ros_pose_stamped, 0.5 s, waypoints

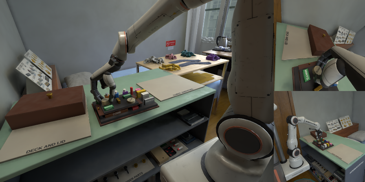R 550 258 85, -6 1 -100, 71 71 -4, 34, tips 21 39 177, 34 95 178, 9 95 178, -15 60 80, -31 59 72. Base. Camera -72 372 419, 81 -38 -44, -44 -90 -5
pose: {position: {x: 0.5504, y: 0.2575, z: 0.0852}, orientation: {x: -0.383, y: -0.923, z: 0.010, w: 0.031}}
gripper: {position: 0.0343}
thumb: {thumb_x: 0.0214, thumb_y: 0.0394, thumb_z: 0.1765}
index: {index_x: 0.0337, index_y: 0.0950, index_z: 0.1781}
middle: {middle_x: 0.0090, middle_y: 0.0949, middle_z: 0.1777}
ring: {ring_x: -0.0145, ring_y: 0.0600, ring_z: 0.0799}
little: {little_x: -0.0311, little_y: 0.0592, little_z: 0.0725}
base: {forward: 0.0000, left: 0.0000, turn_left: 0.000}

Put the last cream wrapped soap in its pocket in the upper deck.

pose: {position: {x: 0.5549, y: 0.2576, z: 0.0792}, orientation: {x: -0.383, y: -0.923, z: 0.010, w: 0.031}}
gripper: {position: 0.0200}
thumb: {thumb_x: 0.0224, thumb_y: 0.0496, thumb_z: 0.1743}
index: {index_x: 0.0328, index_y: 0.0892, index_z: 0.1769}
middle: {middle_x: 0.0089, middle_y: 0.0902, middle_z: 0.1764}
ring: {ring_x: -0.0141, ring_y: 0.0597, ring_z: 0.0803}
little: {little_x: -0.0302, little_y: 0.0585, little_z: 0.0728}
base: {forward: -0.0003, left: 0.0004, turn_left: 0.000}
